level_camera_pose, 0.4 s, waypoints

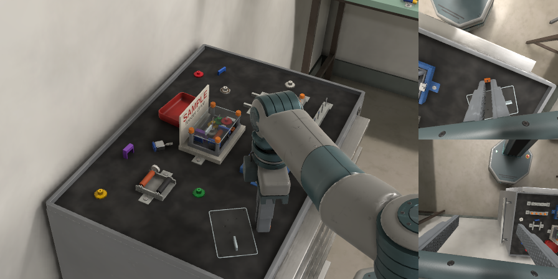R 430 441 1353, 0 100 0, -53 0 -85, 128. L 125 830 718, 0 100 0, 6 0 -100, 12. Base. Camera 858, 2 66 75, 100 -3 0
R608610588500600500447500415128 L531708430500600500506500400012 B500500500

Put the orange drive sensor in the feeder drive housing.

L536691444500600500492501400009
